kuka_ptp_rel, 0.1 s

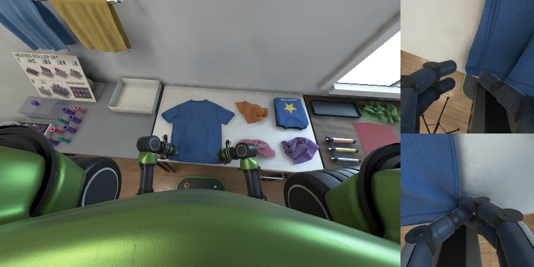R joints -9 -29 128 39 -89 105, 276 -121 806, 0 0 -100, -7 -100 0, 0, tips 0 -2 144, 12 0 146, -12 0 146. L joints 3 -30 134 30 -97 103, 280 199 832, 0 17 -98, 18 -97 -17, 27, tips 0 23 145, 12 -21 147, -12 -21 147. Torso joints 617. Base. Head 3 66. Camera 90 3 1600, 41 2 -91, 5 -100 0

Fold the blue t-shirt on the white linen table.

L: PTP_REL {A1 -0.48, A2 0.79, A3 0.05, A4 0.86, A5 -0.18, A6 1.68}
